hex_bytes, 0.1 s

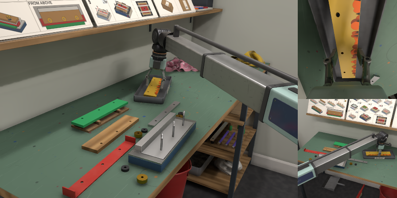R 41 437 1320, -10 99 2, 98 10 -17, 55. Base. Camera 469, 1 36 93, 100 -3 0

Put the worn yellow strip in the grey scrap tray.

8057FF82C7B87FD802889800800800
